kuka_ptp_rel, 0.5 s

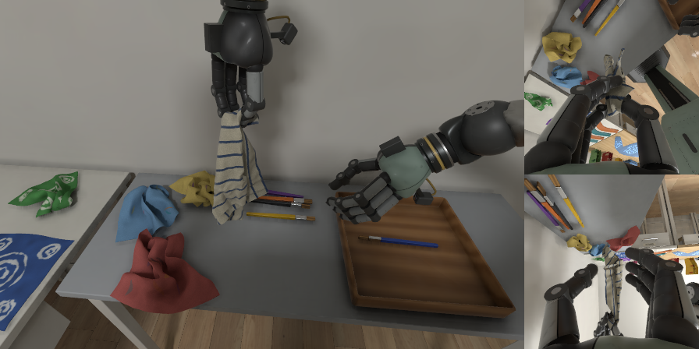R joints 121 62 -113 118 -37 37 -14, 482 -108 212, 0 77 -64, -100 0 0, 41, tips 0 -30 145, 23 28 146, 0 28 147, -23 28 147. L joints 161 -4 -148 87 -42 77 -148, 506 73 352, -6 8 -100, -76 -65 -1, 0, tips 0 4 144, 23 6 144, 0 -11 150, -23 5 144. Torso joints 615. Base. Camera 138 5 551, 75 7 -65, 9 -100 0

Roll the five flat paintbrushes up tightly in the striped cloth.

R: PTP_REL {A1 -0.88, A2 -2.36, A3 0.26, A4 -2.03, A5 0.63, A6 1.39, A7 -0.89}
R: GRIP(40.9)
